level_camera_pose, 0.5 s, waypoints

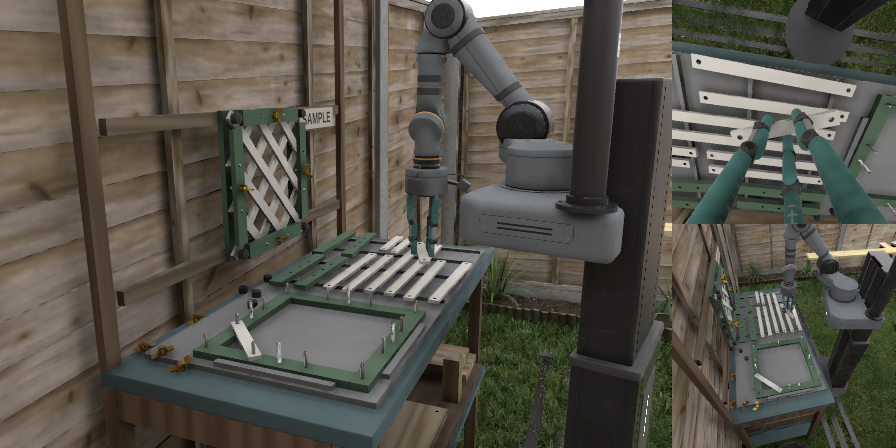R 210 370 1338, 0 100 0, 45 0 -89, 35. Base. Camera 476, 0 22 98, 100 1 0
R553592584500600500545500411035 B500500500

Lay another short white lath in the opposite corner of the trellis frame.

R529592541499600500571501429000
